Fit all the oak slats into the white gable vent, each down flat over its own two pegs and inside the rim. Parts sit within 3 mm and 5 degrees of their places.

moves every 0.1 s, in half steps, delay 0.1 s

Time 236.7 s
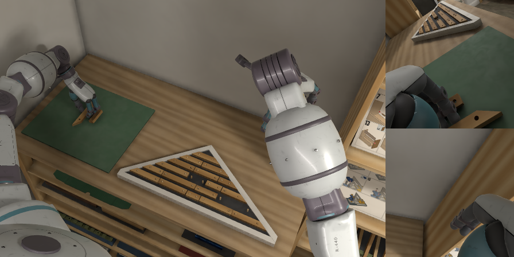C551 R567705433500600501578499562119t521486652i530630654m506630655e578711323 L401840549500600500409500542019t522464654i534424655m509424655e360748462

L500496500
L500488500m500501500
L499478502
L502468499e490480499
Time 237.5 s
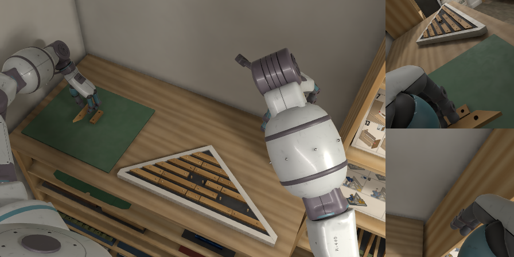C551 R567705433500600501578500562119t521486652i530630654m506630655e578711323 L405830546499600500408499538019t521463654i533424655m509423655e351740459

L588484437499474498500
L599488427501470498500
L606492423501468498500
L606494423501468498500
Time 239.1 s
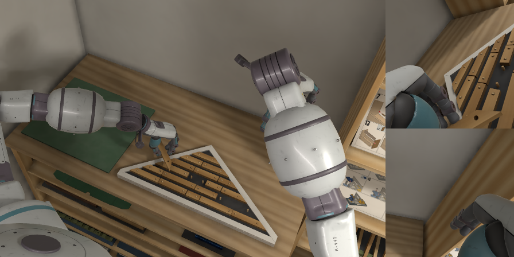C551 R567705433500600501578499562119t521486652i530630654m506630655e578711323 L488825487500600500410499455019t521462654i533424655m509423655e354740461

L606504423500468500500
L605504425502468499500e618536530
L604504425502468501500e628536525
L606504423502470501500e638538517
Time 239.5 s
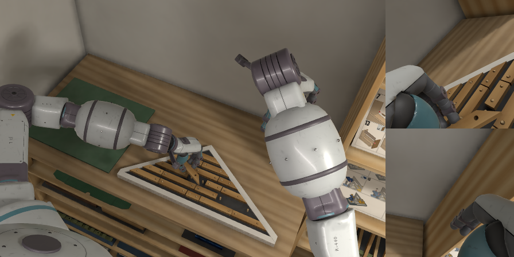C551 R567705433500600501578499562119t521486652i530630654m506630655e579711323 L510826471500600499423500436019t521462654i533424655m509423655e376748468

L606506423502470501500e645542508
L604508425502468501500e649540499
L596506429500470500500e641536491
L586502436500474500500e627530483
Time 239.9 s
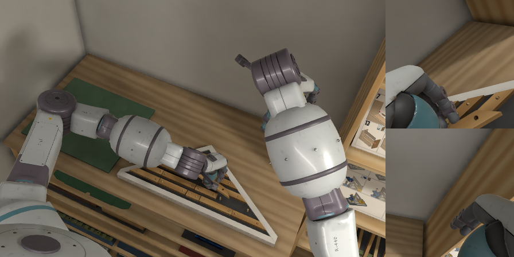C551 R567705433500600501578499562119t521486652i530630654m506630655e578710323 L535827453501600500442500418019t521462654i533424655m509423655e414758470

L568502450502480501500e603522480
L552500462502486501500
L534502474500490500500
L521502483500494500500
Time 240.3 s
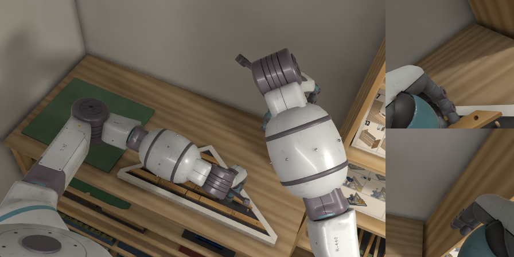C551 R567705433500600501578499562119t521486652i530630654m506630655e578710323 L549827444500600500454500411019t521462654i533424655m509423655e431762466

L510500492
hold
L500500500
hold
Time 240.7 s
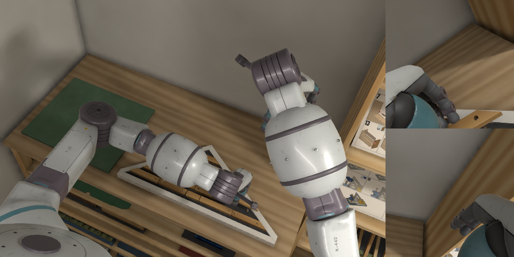C551 R567705433500600501578499562119t521486652i530630654m506630655e578710323 L551827442500600500456500410019t521462654i533424655m509423655e433762466

L500500500500498500500
hold
hold
L501510498490498506500
L501520498483496508500
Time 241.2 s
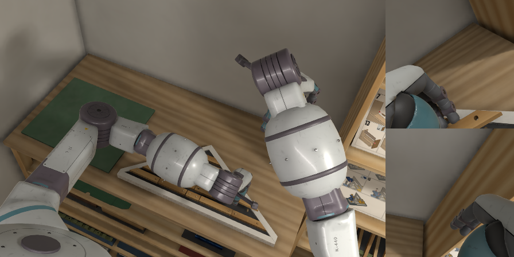C551 R567705433500600501578499562119t521486652i530630654m506630655e578710323 L551827442500600499457499410019t521462654i533424655m509423655e434763465

L501524498488498507500
L500524500
L500518500
L500514500e500500500
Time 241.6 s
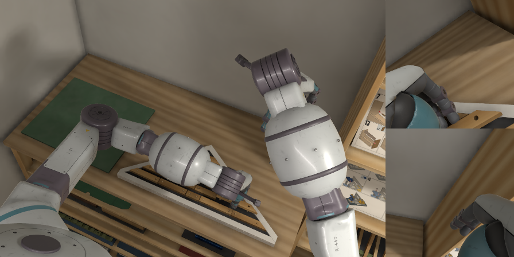C551 R567705433500600501578499562119t521486652i530630654m506630655e578710323 L551832441496600492458491410019t521462654i533424655m509423655e434765465

L500510500
L500508500
L500508500
L500506500
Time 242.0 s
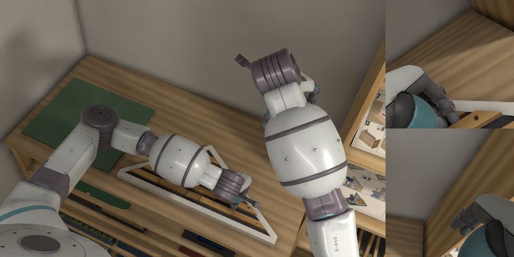C551 R567705433500600501578499562119t521486652i530630654m506630655e578710323 L551834441496600492458491410018t521463654i533424655m509423655e434765465

hold
hold
L500504500t501498499i500501500
L500502500t500499500i500499500m500500501
Lt500501500m500499500
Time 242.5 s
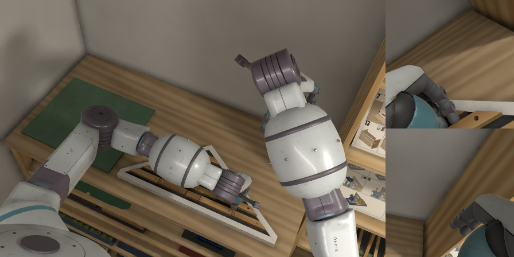C551 R567705433500600501578499562119t521486652i530630654m506630655e578711323 L551834441496600492458491410019t521463654i533424655m509423654e434765465

L500498500
L500490500t500501500i500498500m500498500
L499482502t500501500i500498500m500498500
L500478500t500502500i500496500m500497500
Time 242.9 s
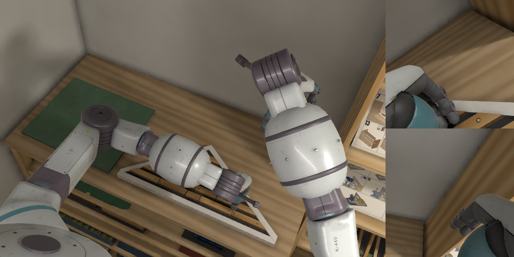C551 R567705433500600501578499562119t521486652i530630654m506630655e578711323 L551833441496600492458491410021t521464654i533422655m509422655e434765465

L498478501t500501500
L487478509500504500500
L473478522500508500500
L450482540500516500500e428474522
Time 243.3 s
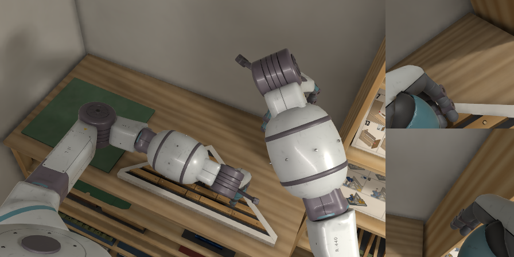C551 R567705433500600501578499562119t521486652i530630654m506630655e578710323 L549828442496600493456491410025t521465654i533419655m509419654e433763466

L429488555501524498500e398468526
L411492569501530498500e371468523
L398496576498532499500e357468515
L395494579498534499500t501499500e351464505
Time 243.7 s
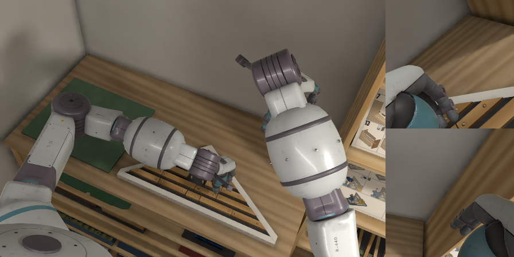C551 R567705433500600501578499563119t521486652i530630654m506630655e579711323 L530826457495600494438493422026t521465654i533419655m509419654e405755471

L395498579501534498500e354462495
L395500579501534498500e361462487
L395500581499534498500e369462479
L395498581499534498500
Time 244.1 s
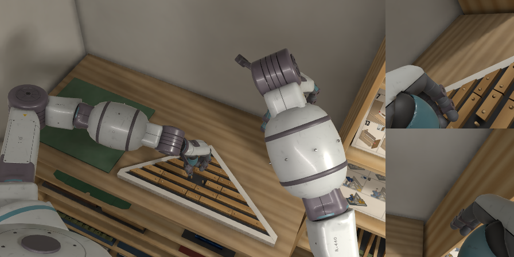C551 R567705433500600501578499562119t521486652i530630654m506630655e579711323 L508825474495600497420494440025t522465654i533419655m509419654e376747468

L395500581501534498500
L395502581500534500500
L395500581498534499500
L400500578499534498500
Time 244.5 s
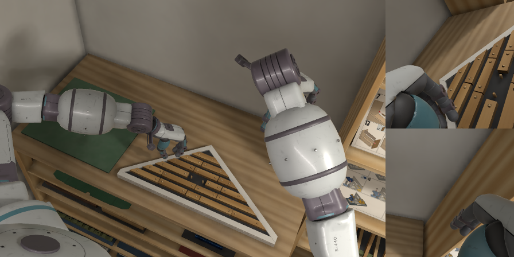C551 R567705433500600501578499562119t521486652i530630654m506630655e578711323 L486825491495600498408495462025t522465654i533419655m509419654e355741461

L400500576499532498500
L400504576499532498500
L400506576501534498500
L400508578500534500500
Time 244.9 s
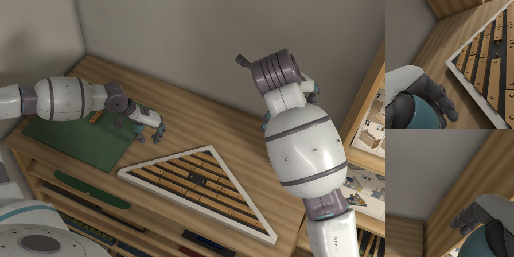C551 R567705433500600501578499562119t521486652i530630654m506630655e578710323 L467825505497600499402497482025t522465654i533419655m509419654e346738456

L397512580498534499500
L400514578499536498500
L398514578501536498500
L397512580500534500500
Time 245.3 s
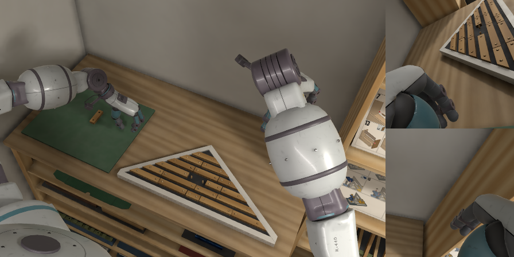C551 R567705433500600501578499562119t521486652i530630654m506630655e578711323 L445828522499600500400499508025t522465654i533419655m509419654e343737455

L397512580498534499500e534514520
L408510572498532499500e542514522
L421506563499528502500
L439506548501522502500
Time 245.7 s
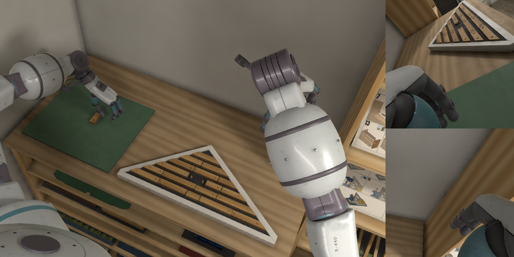C551 R567705433500600501578499562119t521486652i530630654m506630655e578711323 L424830538501600500405501531025t522465654i533419655m509419654e348740458

L455504535501516502500
L469502523499512504500
L482502514499508504500
L492502508
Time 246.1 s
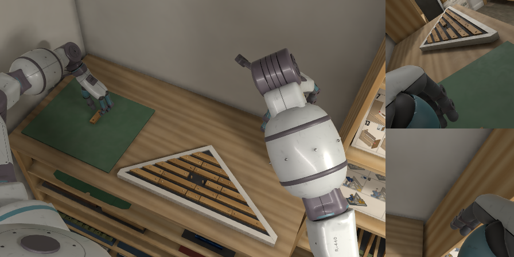C551 R567705433500600501578499562119t521486652i530630654m506630655e578710323 L415830545501600500409501541025t522465654i533419655m509419654e355743461

L497502503
L498500501
hold
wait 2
L497504495500502500500
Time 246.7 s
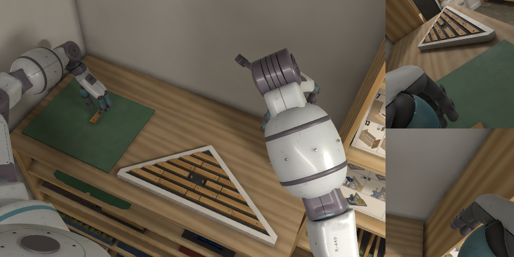C551 R567705433500600501578499562119t521486652i530630654m506630655e578710323 L414831545500600500409500542025t522465654i533419655m509419654e357744461

L494508492
L492514490
L495520488
L496526493
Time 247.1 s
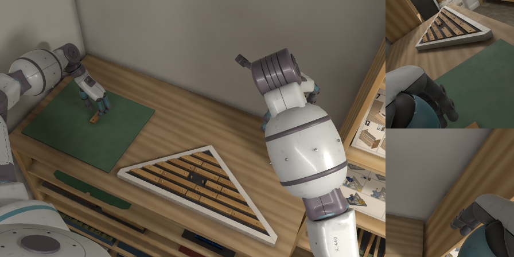C551 R567705433500600501578499562119t521486652i530630654m506630655e578710323 L413833544500600500410500543025t522465654i533419655m509419654e355744461

L499530498
L500528500
L502520501
L500512500
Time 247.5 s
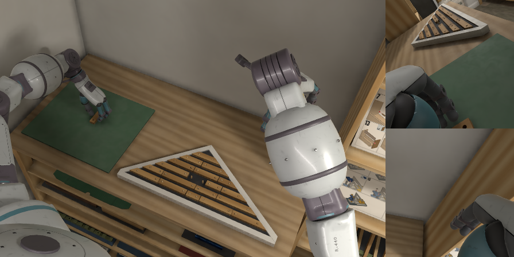C551 R567705433500600501578499562119t521486652i530630654m506630655e578710323 L412839543500600500410500543025t522465654i533419655m509419654e356745461

L498508499
L498504499
hold
hold
